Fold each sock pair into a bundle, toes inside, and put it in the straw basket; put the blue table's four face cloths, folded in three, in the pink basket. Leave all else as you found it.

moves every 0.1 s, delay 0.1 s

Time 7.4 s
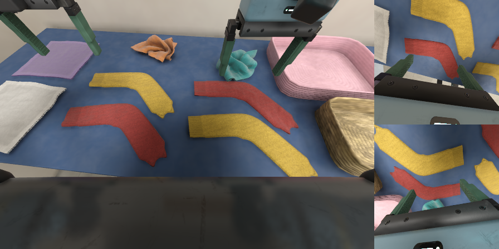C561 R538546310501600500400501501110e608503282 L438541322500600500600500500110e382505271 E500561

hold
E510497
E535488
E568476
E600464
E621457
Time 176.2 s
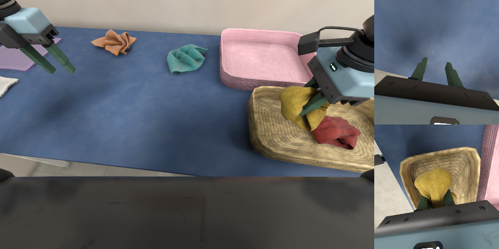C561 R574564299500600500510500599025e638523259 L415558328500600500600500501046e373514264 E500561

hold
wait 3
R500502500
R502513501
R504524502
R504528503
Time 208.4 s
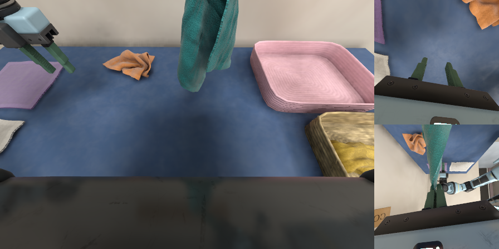C561 R510491325422560515498522402003e606503284 L415557328500600500600500501046e373514264 E500561

hold
hold
hold
hold
hold
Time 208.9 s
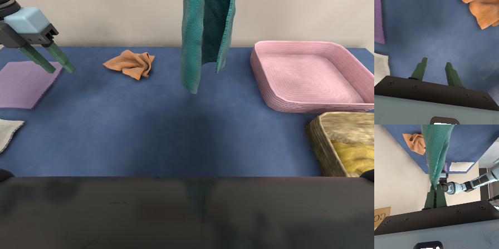C561 R510491325422560515498522402003e606503284 L415557328500600500600500501046e373514264 E500561

hold
hold
hold
hold
hold
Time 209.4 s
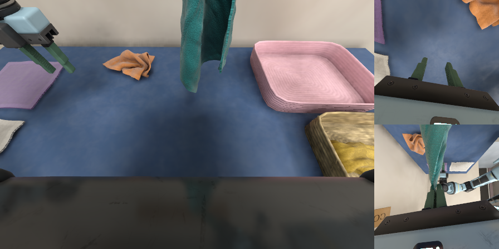C561 R510491325422560515498522402003e606503284 L415557328500600500600500501046e373514264 E500561

hold
hold
hold
hold
hold
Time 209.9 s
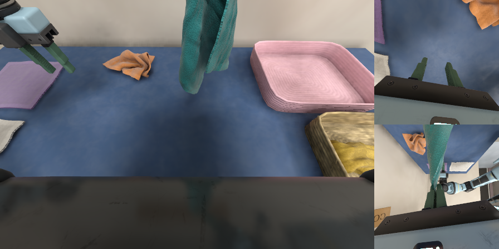C561 R510491325422560515498522402003e606503284 L415557328500600500600500501046e373514264 E500561

hold
hold
hold
hold
hold
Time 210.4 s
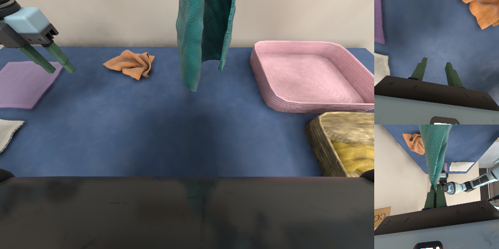C561 R510491325422560515498522402003e606503284 L415557328500600500600500501046e373514264 E500561

hold
hold
hold
hold
hold
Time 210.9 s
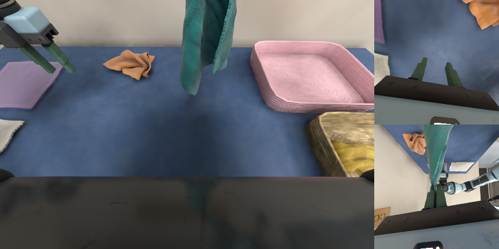C561 R510491325422560515498522402003e606503284 L415557328500600500600500501046e373514264 E500561

hold
hold
hold
hold
hold
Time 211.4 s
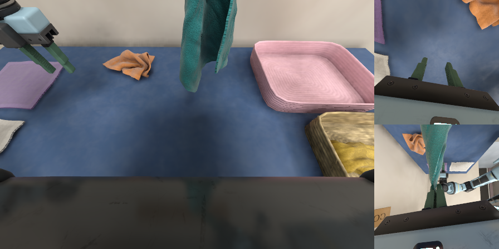C561 R510491325422560515498522402003e606503284 L415557328500600500600500501046e373514264 E500561

hold
hold
hold
hold
hold
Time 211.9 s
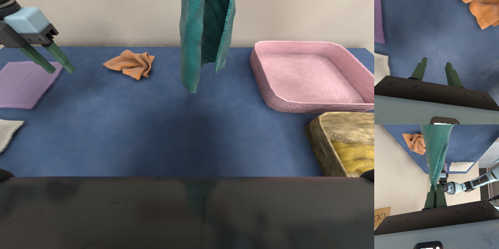C561 R510491325422560515498522402003e606503284 L415557328500600500600500501046e373514264 E500561

hold
hold
hold
hold
hold
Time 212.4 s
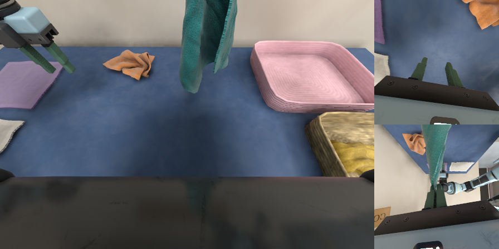C561 R510491325422560515498522402003e606503284 L415557328500600500600500501046e373514264 E500561

hold
hold
hold
hold
hold
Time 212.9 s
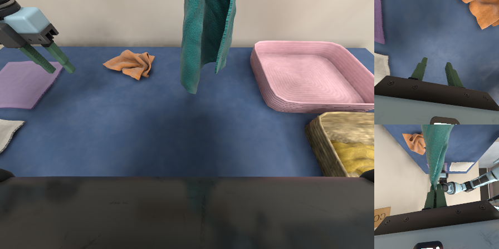C561 R510491325422560515498522402003e606503284 L415557328500600500600500501046e373514264 E500561

hold
hold
hold
hold
hold
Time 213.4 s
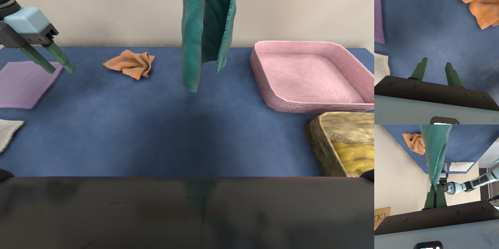C561 R510491325422560515498522402003e606503284 L415557328500600500600500501046e373514264 E500561

hold
hold
hold
hold
hold
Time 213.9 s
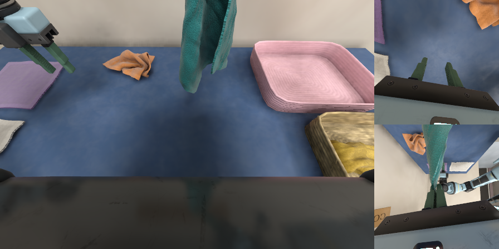C561 R510491325422560515498522402003e606503284 L415557328500600500600500501046e373514264 E500561

hold
hold
hold
hold
hold
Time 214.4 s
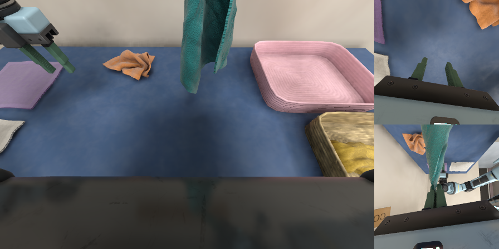C561 R510491325422560515498522402003e606503284 L415557328500600500600500501046e373514264 E500561

hold
hold
hold
hold
hold
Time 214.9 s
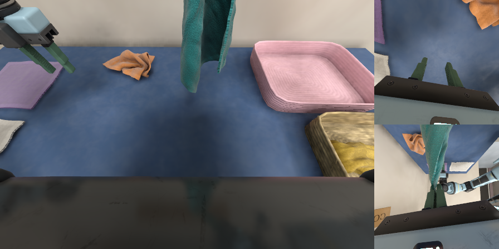C561 R510491325422560515498522402003e606503284 L415557328500600500600500501046e373514264 E500561

hold
hold
hold
hold
hold
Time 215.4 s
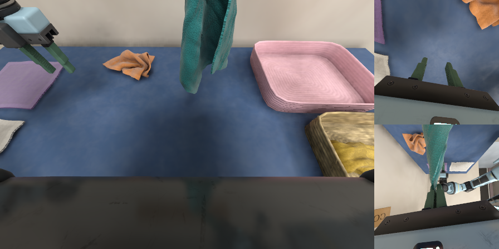C561 R510491325422560515498522402003e606503284 L415557328500600500600500501046e373514264 E500561

hold
hold
hold
hold
hold
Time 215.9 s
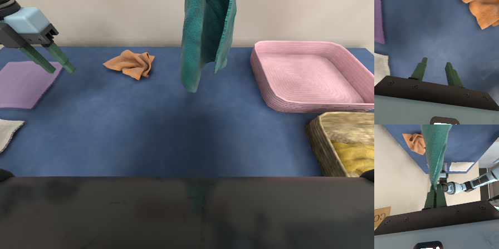C561 R510491325422560515498522402003e606503284 L415557328500600500600500501046e373514264 E500561

hold
hold
hold
hold
hold
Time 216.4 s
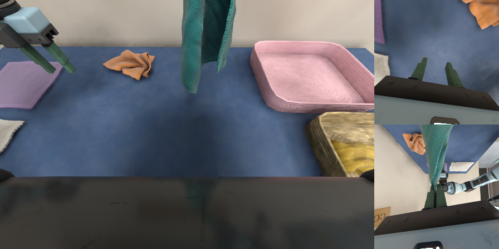C561 R510491325422560515498522402003e606503284 L415557328500600500600500501046e373514264 E500561

hold
hold
hold
hold
hold
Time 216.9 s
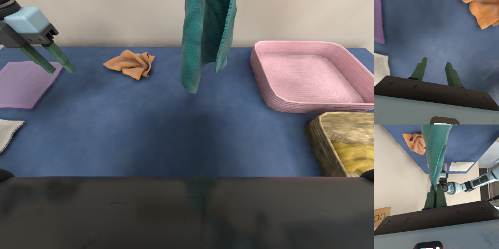C561 R510491325422560515498522402003e606503284 L415557328500600500600500501046e373514264 E500561

hold
hold
R500500500500498500500 L505499502497498497500
R500500500500495500500 L511498504495495494500
R500500501499494500500 L514498505494494493500
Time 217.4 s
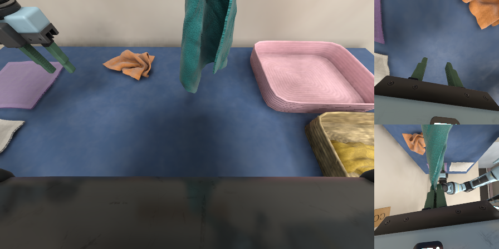C561 R510491325421560514499522403003e606503284 L416557328502600498600498502046e373514265 E500561

R500500500499494500500 L514498505494494493503
R500499499500494500500 L513498504493494492500
R500499500500494500500 L513497504494495492500
R500500500500494500500 L514497504494495493500
R500501500500494500500 L515498505494494493500
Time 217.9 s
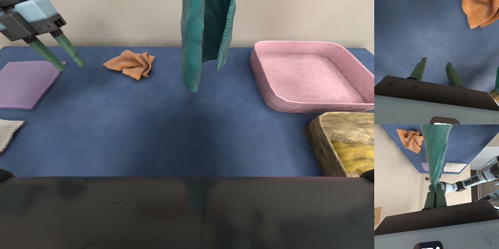C561 R510491325420560505510522403003e603504286 L423556330516598488598485514049e377515270 E500561

R500500500500494500500 L515498505494494493500
R499500500499493500500 L514498504494494492503
R499500500500493500500 L514498504493494492500
R500500500500494500500 L515498504494494493504
R501500499500494500500 L516498504494495493500e507500507
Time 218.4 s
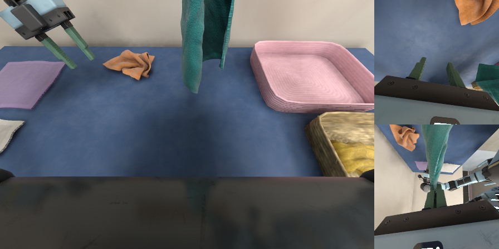C561 R510491325420560496522522405003e600505288 L431555333531593479593475527052e381516275 E500561

R501500499500494500500 L516498503494494493500
R500500500500494500500 L516498503494494493500
R499500500500494500500 L516498503494494492500
R499500500500494499500 L516498503493495493500
R500500500500494499500 L516499503492496495503
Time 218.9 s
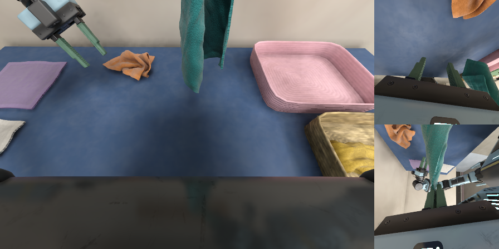C561 R510491325421560487532522408003e596506290 L440554335546585473585466540053e385518279 E500561

R500500500500495500500 L516499502490497496500
R500500500500496500500 L516499502490497497500
R501500500500496500500 L516499501490497497500
R500500499500496500500 L516498501489498497500
R500500500500496500500 L516498502489498497500
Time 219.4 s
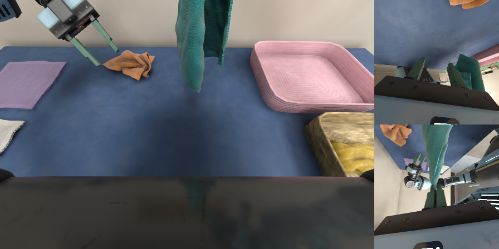C561 R510491325423560480540522411003e593506291 L449553336554575462580468551056e391520284 E500561

R500500500500496500500 L517499502490498497500e516502511
R500500500500495500500 L517499502490498497500
R500500500500495500500 L517498502489497497500
R500500500500496500500 L518498502489497497500
R500500500500496500500 L518499502490498498503
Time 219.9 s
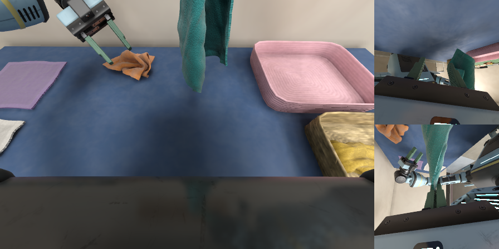C561 R510491325424560474547522414003e590506293 L458552337560563450576475560056e400522291 E500561

R500500500500496500500 L518498502490498498500e516513509
R500500500500496500500 L518498501489497497500e514517509
R500500500500496500500 L518499502489497497500e515517508
R500500499500495500500 L519499502490498497500e517516508
R500500500500496500500 L520499502490498497500e518516508
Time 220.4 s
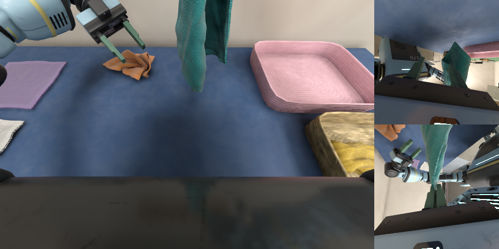C561 R510491325426560469552522418003e586505293 L468551337565549442572485568059e408529296 E500561

R500500500500496500500 L519499502489498497500e518514506
R500500500500496500500 L519499502489497497500e516515505
R500500499501495500500 L520498502490497497500e517515506
R499500499500496500500 L520498502490498497500e519515504
R500500500500496499500 L519499502490498498500e518513503
